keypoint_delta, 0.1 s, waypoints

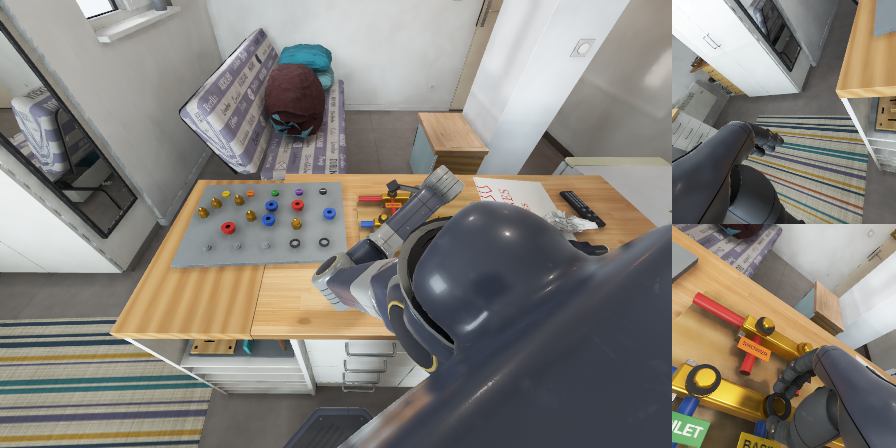R 239 566 549, 1 100 0, 18 0 98, 25, tips 15 26 124, 24 66 126, 6 67 125, -10 43 57, -22 42 52. L -508 486 -36, 0 100 0, 71 0 -71, 96, tips 15 12 123, 21 -106 124, 4 -106 125, -13 -107 122, -28 -104 102. Base. Head -45 48. Camera 1551, 0 74 67, 100 0 0

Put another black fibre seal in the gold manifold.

R501503500501500515495500485t500506498i500497499m500497499r500500500l501499501 L499500499501501501501500501 B500500500 E504499
